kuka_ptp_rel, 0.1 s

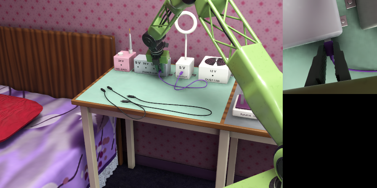R joints 0 50 84 -31 34 71, 1048 -68 34, 27 -29 -92, -73 -68 0, 16. Torso joints 547. Camera -454 729 737, 82 -37 -44, -43 -90 -3

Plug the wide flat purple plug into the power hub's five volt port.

PTP_REL {A1 0.06, A2 0.02, A3 -0.08, A4 0.06, A5 0.02, A6 -0.12}
GRIP(0.0)
